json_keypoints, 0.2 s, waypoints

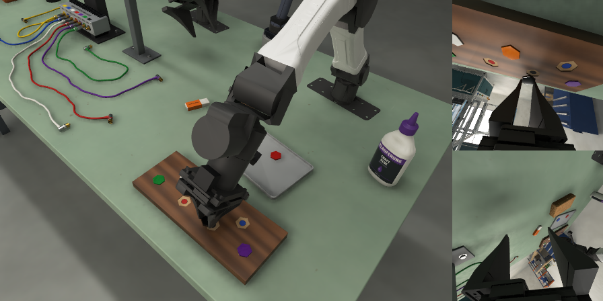R 229 -89 100, 26 60 -76, -39 78 48, 75. L 593 381 40, 60 0 -80, -10 99 -8, 22. Camera 783 636 545, -46 -52 -72, -75 66 2
{"right": {"points": [197.7, -161.0, 190.6, 247.3, -126.4, 76.6, 209.8, -52.1, 122.4]}, "left": {"points": [521.1, 381.0, 136.9, 590.4, 401.5, 38.8, 594.6, 359.9, 42.1]}}

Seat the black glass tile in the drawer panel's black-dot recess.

{"right": {"points": [197.5, -160.9, 190.6, 247.1, -126.3, 76.6, 209.6, -52.0, 122.4]}, "left": {"points": [517.7, 384.5, 127.5, 586.8, 401.9, 29.0, 590.5, 364.0, 32.4]}}
